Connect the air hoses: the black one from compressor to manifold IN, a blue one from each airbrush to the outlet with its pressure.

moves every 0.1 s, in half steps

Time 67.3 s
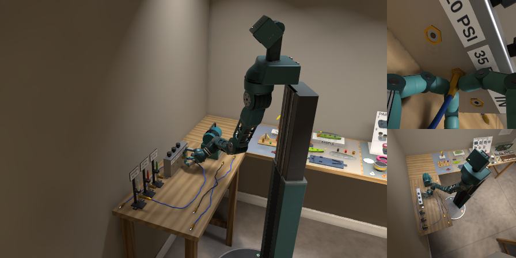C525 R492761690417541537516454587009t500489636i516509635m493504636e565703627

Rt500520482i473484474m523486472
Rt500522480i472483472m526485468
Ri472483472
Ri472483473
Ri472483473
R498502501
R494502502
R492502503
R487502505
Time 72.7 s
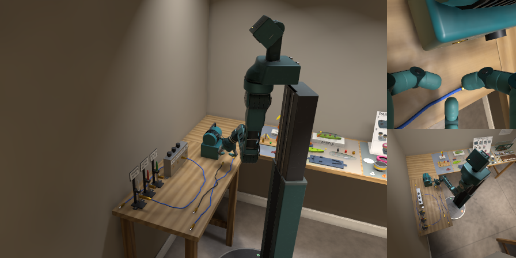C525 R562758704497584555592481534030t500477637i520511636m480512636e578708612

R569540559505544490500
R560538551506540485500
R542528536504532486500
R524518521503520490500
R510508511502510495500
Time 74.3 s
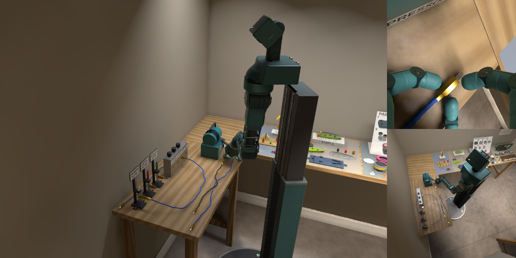C525 R575772714523580556595469505030t500477637i520511636m480512636e578707618

hold
R500502500t500502500i498499500m502499500
R500504500t500505500i496498500m504498500
R500506500
R500506500t500504500i496498500m504498500
R500506500t500504500i496498500m504498500
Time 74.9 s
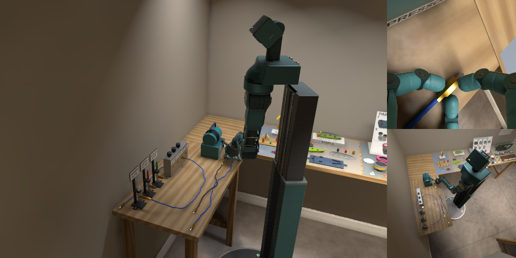C525 R575772714523580556595470505019t500482637i515509636m484509636e578707619

Rt500504500i496498500m504498500
R500506500t500504500i496498500m504498500
Rt500499500i496498500m499500500
Ri496498500
Ri496498500
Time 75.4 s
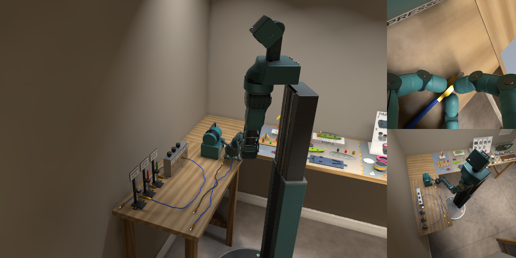C525 R575772714523580556595469505013t500484636i510506636m486508636e578706619

Ri496498500
Rt500502499i498499498m502499499
Rt500504498i496498497m504498498
hold
Rt500504498m505497497
hold
R499504498t500505497m506496496
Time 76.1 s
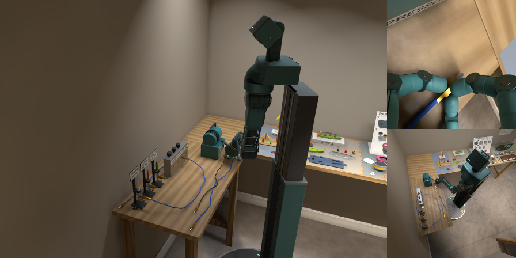C525 R575772715523580556595469505010t500485636i507504634m486508636e578706619

R499494498i498499499
R500482500t500506496i497498499m508495495
R500468500m508495494
R496460495502498499500
R485450486506494500500i499499500m508495494
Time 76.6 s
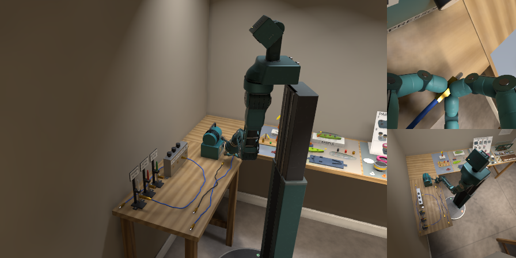C525 R575765714522579557595469506009t500485637i506503633m486508636e578707617

R471440476513488500500m508495494
R456432464517480500500m508495494
R445430458519474500500t500507495m508494493
R439432453522470501500t500508494i498499500m509493492
R435436453522466501500t500509493i497498499m511493491
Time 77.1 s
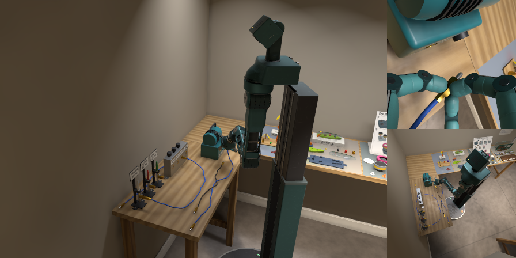C525 R561747704507568573592467521009t500485637i506503633m486508636e577710602

R431442452519462500500m511492491
R429446453519460500500m511492491
R425458454517458500500m511492490
R420468453513454500500m511492491
R419480456510452499500i497499500m511492490
